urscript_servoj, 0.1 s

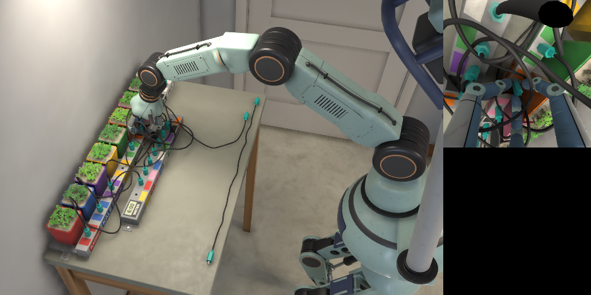R joints 8 46 64 3 43 -10, 687 -94 903, 30 -2 -95, 95 1 30, 20, tips 0 -19 145, 16 9 145, -15 8 145. Torso joints 250. Base. Camera 214 810 1909, 16 -65 -74, -97 -23 0
servoj([0.1402, 0.8013, 1.1193, 0.0603, 0.7575, -0.1825])
rq_move(218)
set_thumb([0.000, -0.019, 0.145])
set_index([0.016, 0.009, 0.145])
set_middle([-0.015, 0.008, 0.145])
set_torso([0.250])
set_base([0.000, 0.000, 0.0000])

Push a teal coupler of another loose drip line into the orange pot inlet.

servoj([0.1395, 0.7843, 1.1365, 0.0597, 0.7492, -0.1767])
rq_move(172)
set_thumb([0.000, -0.032, 0.147])
set_index([0.026, 0.015, 0.146])
set_middle([-0.027, 0.016, 0.146])
